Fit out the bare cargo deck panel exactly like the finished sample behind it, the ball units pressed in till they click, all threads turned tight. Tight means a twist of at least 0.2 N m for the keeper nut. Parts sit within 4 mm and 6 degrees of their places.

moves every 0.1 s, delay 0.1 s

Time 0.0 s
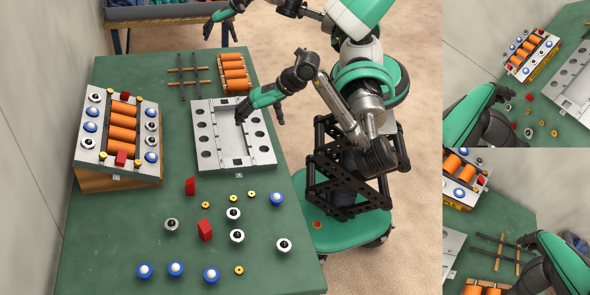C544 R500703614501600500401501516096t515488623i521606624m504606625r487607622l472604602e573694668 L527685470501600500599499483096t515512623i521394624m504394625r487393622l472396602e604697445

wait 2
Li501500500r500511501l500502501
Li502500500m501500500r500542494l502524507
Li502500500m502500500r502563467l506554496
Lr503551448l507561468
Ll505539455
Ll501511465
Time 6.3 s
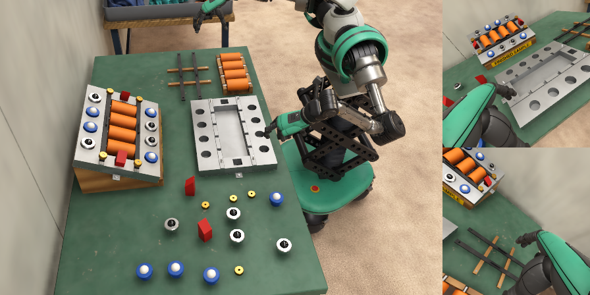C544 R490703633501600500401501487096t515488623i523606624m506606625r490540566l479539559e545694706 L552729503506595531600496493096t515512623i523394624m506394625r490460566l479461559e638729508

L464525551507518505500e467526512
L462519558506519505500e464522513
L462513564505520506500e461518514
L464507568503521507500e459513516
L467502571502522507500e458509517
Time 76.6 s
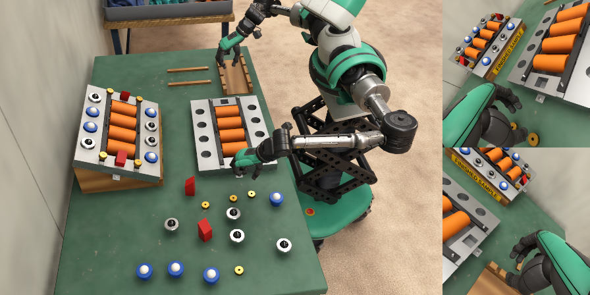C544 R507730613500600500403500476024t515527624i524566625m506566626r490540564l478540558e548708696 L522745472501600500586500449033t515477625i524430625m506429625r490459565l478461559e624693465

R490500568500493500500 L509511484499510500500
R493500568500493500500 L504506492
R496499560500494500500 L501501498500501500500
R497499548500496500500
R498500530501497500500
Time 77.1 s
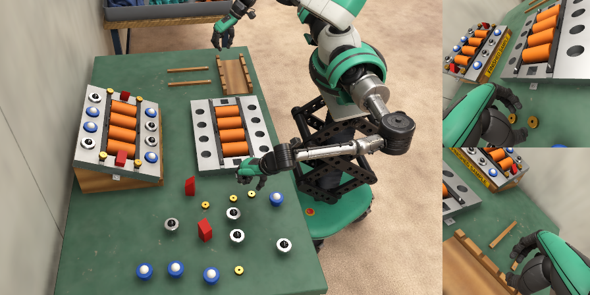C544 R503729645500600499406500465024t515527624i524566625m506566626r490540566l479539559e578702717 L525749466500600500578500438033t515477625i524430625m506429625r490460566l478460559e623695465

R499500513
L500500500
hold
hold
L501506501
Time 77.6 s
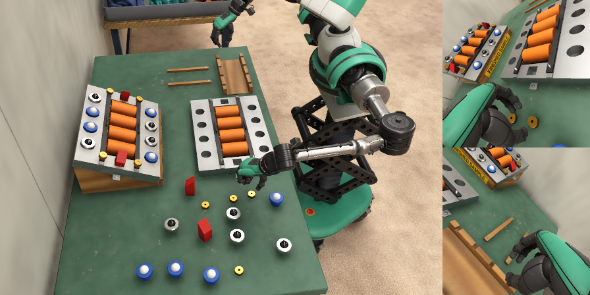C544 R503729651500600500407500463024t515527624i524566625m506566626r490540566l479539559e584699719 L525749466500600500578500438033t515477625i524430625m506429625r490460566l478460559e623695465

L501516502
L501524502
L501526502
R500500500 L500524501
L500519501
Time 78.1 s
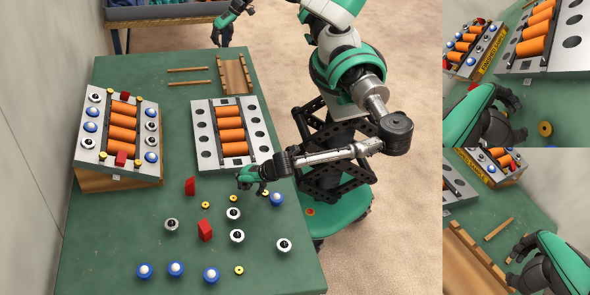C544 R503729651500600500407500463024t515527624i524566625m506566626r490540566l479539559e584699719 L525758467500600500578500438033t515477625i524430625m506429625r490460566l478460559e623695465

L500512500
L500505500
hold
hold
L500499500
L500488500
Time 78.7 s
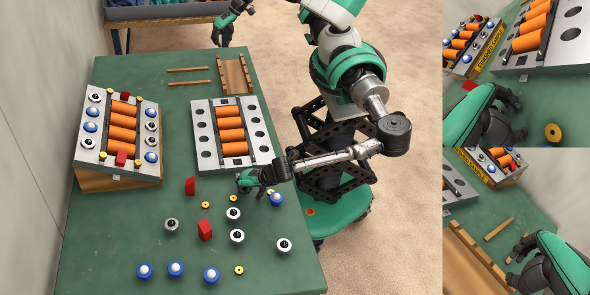C544 R503729651500600500407500463024t515527624i524566625m506566626r490540566l479539559e584699719 L525762467500600499578500438033t515477624i524430625m506429625r490460566l478460559e622696465

L500474500
L501465500
L502467500
L501479500
hold
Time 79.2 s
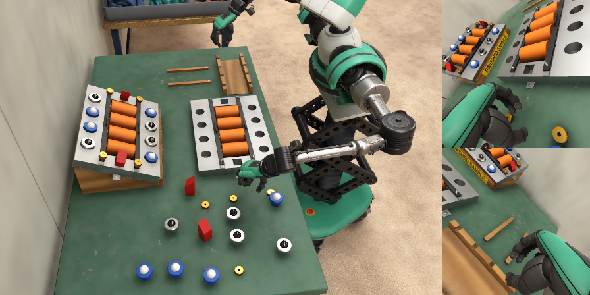C544 R503729651500600500407500463024t515527624i524566625m506566626r490540566l479539559e584699719 L526751467500600500578500438033t515477624i524430625m506429625r490460566l478460559e624694465

hold
hold
L508501501500491500500
L516502502500481500500
L523503502500470500500
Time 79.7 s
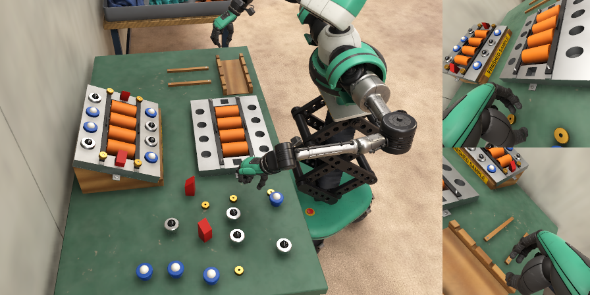C544 R502729651500600500407500463024t515527624i524566625m506566626r490540566l479539559e584699719 L526749467500600500581500441033t515477624i524430625m506429625r490460566l478460559e625693465

L524504503500464500500
L523505503501461500500
L520508502501462501500e517459520
L516516502501473501500
L513524503501485501500
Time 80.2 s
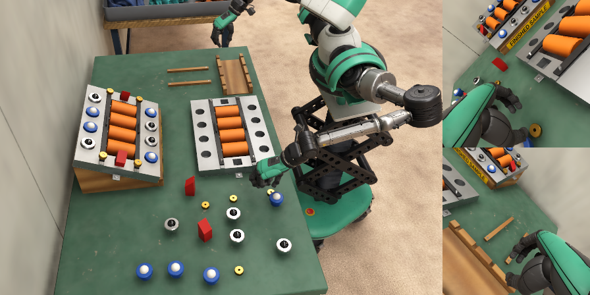C544 R503729651500600500407500463024t515527624i524566625m506566626r490540566l479539559e584699719 L538752468500600500600500497033t515477625i524430625m506429625r490460566l478460559e640674474

L508527501500494500500
L503523500
L500514500
L500505500
hold
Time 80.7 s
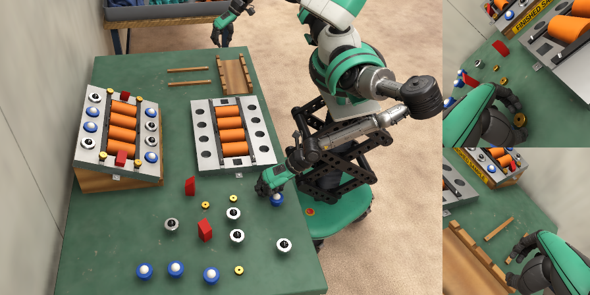C544 R503729651500600500407500463024t515527624i524566625m506566626r490540566l479539559e584699719 L541762468500600500599500511034t515478624i524430625m506429625r490460566l478460559e637669475

hold
hold
Le505509498
L501502499500499500500t501500500e511518496
Le513523495
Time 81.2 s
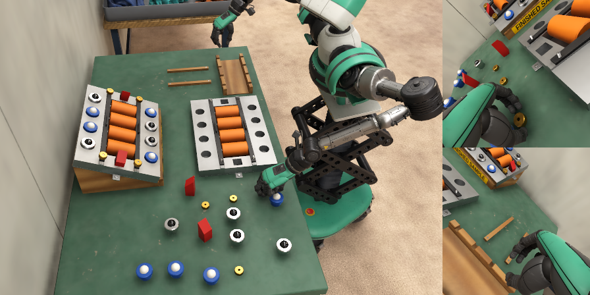C544 R503729651500600500407500463024t515527624i524566625m506566626r490540566l479539559e584699719 L541762469500600500599500511033t515477624i524430625m506429625r490460566l478460559e638670474

Le512523496
Le510522497
L500502499e509522497
Lt500501500e509523497
Le508522498
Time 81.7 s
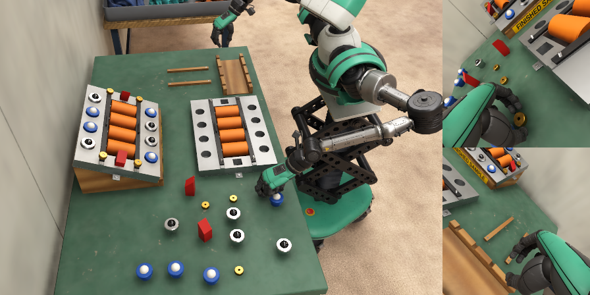C544 R503729651500600500407500463024t515527624i524566625m506566626r490540566l479539559e584699719 L541762468500600500599500511033t515477624i524430625m506429625r490460566l478460559e643681473

Le507521499
L501502499e507521500
Lt500501501e506521500
Le505519500
Lt499502501
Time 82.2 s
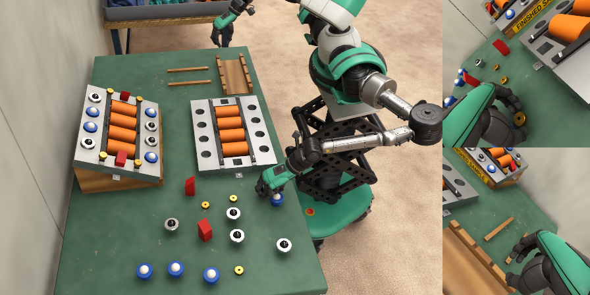C544 R503729651500600500407500463024t515527624i524566625m506566626r490540566l479539559e584699719 L541762468500600500599500511032t516477624i524430625m506429625r490460566l478460559e647692472

hold
hold
Lt499497500i500504500m500504500
Lt499495500i500509500m500510500
Li500507500m500505500
Lt499494500i500505500m500506500
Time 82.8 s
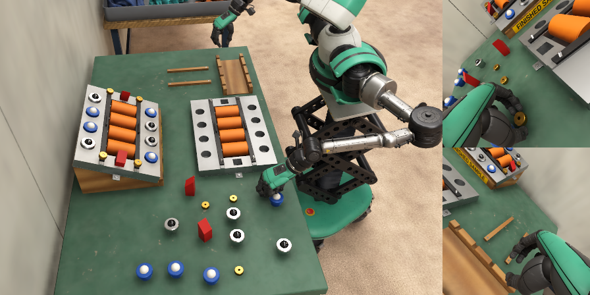C544 R503729651500600500407500463024t515527624i524566625m506566626r490540566l479539559e584699719 L541762468500600500599500511025t516475625i524435625m506436626r490460566l478460559e648695472

Lt499493500i500503500
Lt499493499i500501500
Lt500493498i499502499m500502499
Lt500488496i499505498m500504497r500499498l501500498
Lt501483495i499508498m499507497r500500497
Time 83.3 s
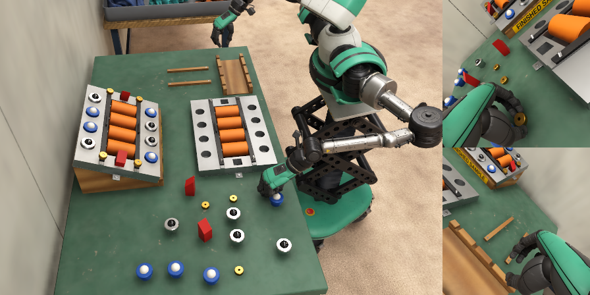C544 R503729651500600500407500463024t515527624i524566625m506566626r490540566l479539559e584699719 L542762468500600500599500511021t515473625i524437625m506438626r490460566l478460559e648695472

Li499507498r500500497l501500497
L499497500r500500497
L499484502r500500497l501500498
L495469507t501485496i499507498r500500497l500500498
L488460521
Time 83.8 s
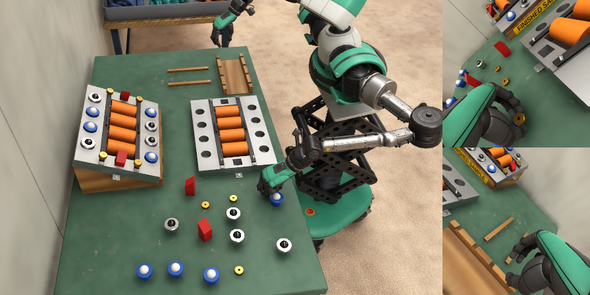C544 R502729651500600500407500463024t515527624i524566625m506566626r490540566l479539559e584699719 L541758469500600500599500511019t515472624i524438625m506439625r490460561l479460556e648694472

L479461536r500500497l500500498
L471470547e469508486
L467481553501500500500r500499498l500499498
L466490557
L467496558
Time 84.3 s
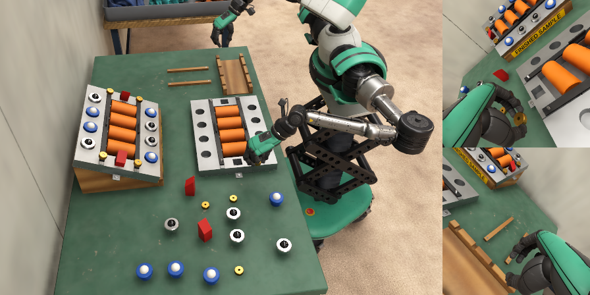C544 R503729651500600500407500463024t515527624i524566625m506566626r490540566l479539559e584699719 L528743489500600500599500511019t515472624i524438625m506439625r491460558l479460553e637696468

L468498559r499499499l500499499
L469499559
L470499560
L472499560r500499499l500499499
L473500562
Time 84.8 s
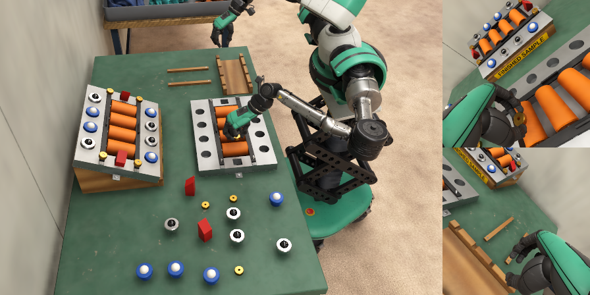C544 R503729651500600500407500463024t515527624i524566625m506566626r490540566l479539559e584699719 L512742519500600500599500511019t515472624i524438625m506439625r490459557l478459552e605700465

L475500562e435505525
L476500563e438502530
L477499563501500501500e442501536
L479500564e446503541
L480500563e451501546
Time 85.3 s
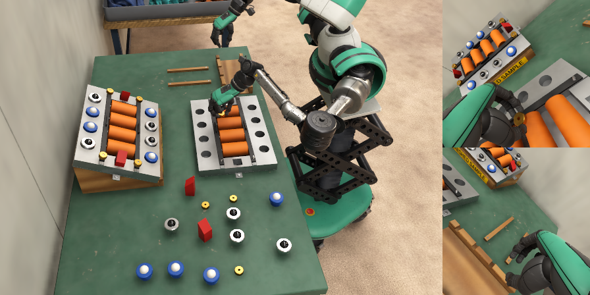C544 R503729651500600500407500463024t515527624i524566625m506566626r490540566l479539559e584699719 L500743551500600500599500511019t515472624i524438625m506439625r490458556l478458551e572703478

L481502562e456501549
L483502558e464501548
L487505547e474502540
L491505532
L496504516
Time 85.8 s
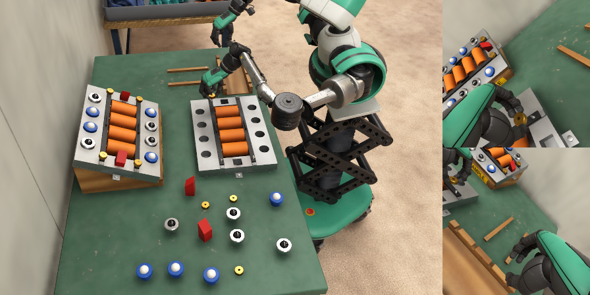C544 R502729651500600500407500463024t515527624i524566625m506566626r490540566l479539559e584699719 L491745579500600500599500511019t515472624i524438625m506439625r490458556l478458551e552704502

hold
hold
hold
hold
L499503499i498508497r500499500
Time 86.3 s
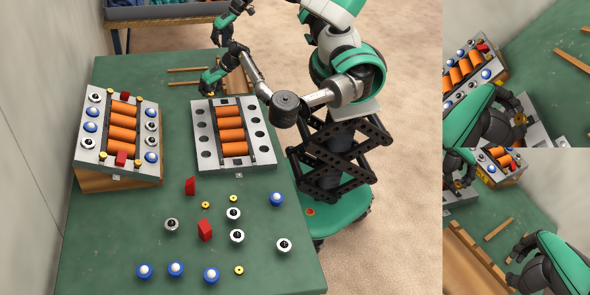C544 R503729651500600500407500463024t515527624i524566625m506566626r490540566l479539559e584699719 L490745581500600500599500511019t515472624i524438625m506439625r490458556l478458551e550704505

L499506498
L499508498
L500507499
L500507500
L500506500
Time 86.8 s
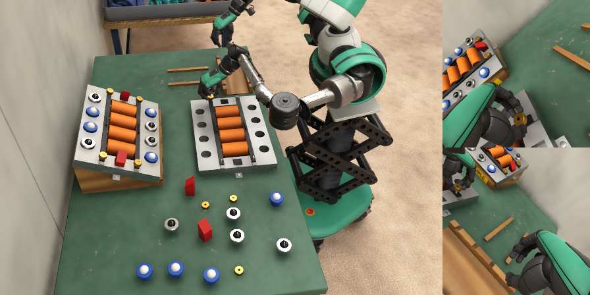C544 R503729651500600500407500463024t515527624i524566625m506566626r490540566l479539559e584699719 L490748581500600500599500511019t515472624i523438625m506439625r490457556l478458551e550706505

L500506500
L500505500
hold
hold
L500500499
hold
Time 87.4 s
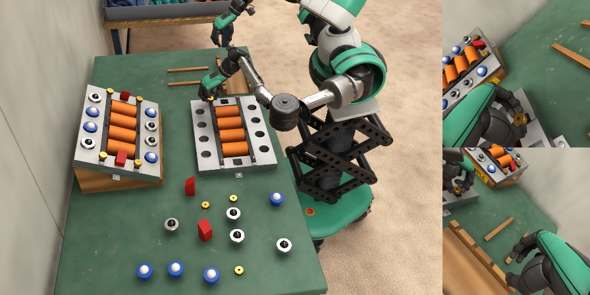C544 R503729651500600500407500463024t515527624i524566625m506566626r490540566l479539559e584699719 L490751581500600500599500511019t515472624i523438625m505439625r490457556l478458551e550707505

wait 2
L500501500t500493498i499504499m500503498
Lt499500500i500501500m500501500
Lt500501500i500499500m500499500
L501498498t500501500i500498500m500498500
L502490492t500501500i500497500m500497500
L503481481t500499500i500501500m499500500
L506481462t500505500i500496500m500494500r500500501l500501501e518490470
L509489444t500503500i500494500m501493500r500501502l501502503e530493456
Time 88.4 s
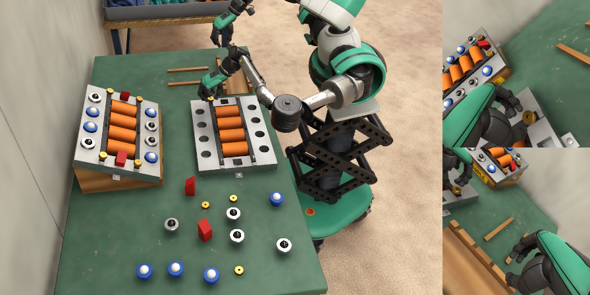C544 R502729651500600500407500463024t515527624i524566625m506566626r490540566l479539559e584699719 L491746576500600500599500511023t515474625i524436625m505436625r490457556l478458551e552706502

L511496433r500502506l501502506e539496451
L512500431500500499500r500501504l500501503e544499453
L511499431e547499459
L511499432r500500502l500500502e550498464
L511499431499500500500e551496469
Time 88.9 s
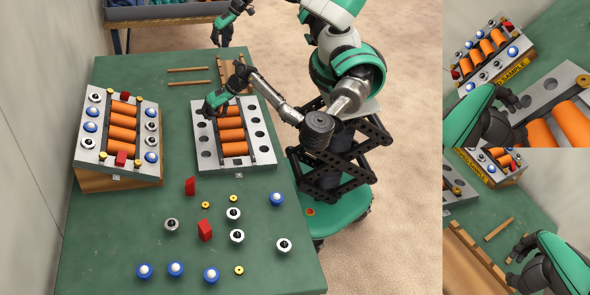C544 R502729651500600500407500463024t515527624i524566625m506566626r490540566l479539559e584699719 L496744542500600501599500511033t515477625i524430625m506429625r490459561l478460555e571704479

L511500431e551496474
L511500431r500500502l500500502e551496479
L511500431e548495485
L511500431r500500502
L511500432l501501501
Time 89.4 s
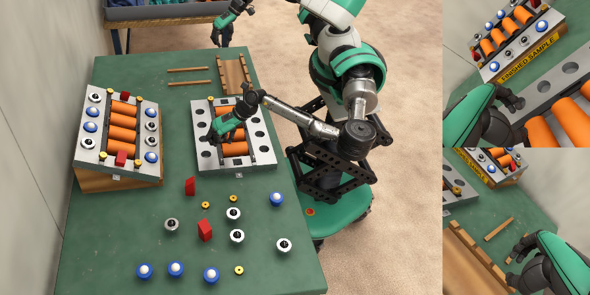C544 R503729651500600500407500463024t515527624i524566625m506566626r490540566l479539559e584699719 L502745507500600500599500511033t515478625i524430625m506429625r490459564l478460559e598702467

L511500432r500501501
L511499432499500499500r500501501
L511501432
L510503436
L508508449
